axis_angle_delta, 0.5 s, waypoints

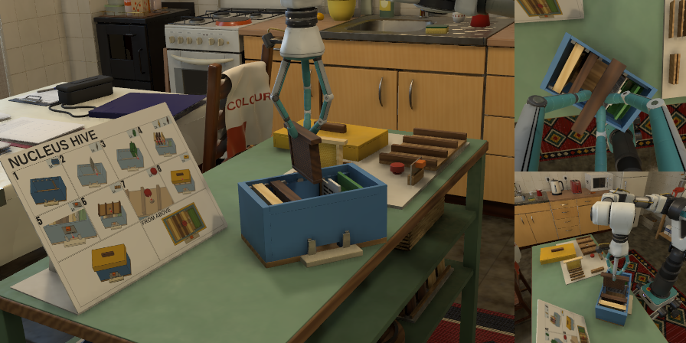R 606 63 234, 0 -1 -100, -65 -76 0, 18, tips 0 -21 201, 10 8 199, -10 8 199. Base. Camera 31 1272 631, 47 -82 -34, -88 -48 -5

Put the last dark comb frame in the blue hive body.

position: -0.6 1.3 -6.6; rotation: 0.82 -0.56 -0.11 5.5; gripper: 0.3; thumb: 0.0 2.2 -0.7; index: -0.6 -1.5 -0.5; middle: 0.6 -1.6 -0.5
base: 0.0 0.0 0.0
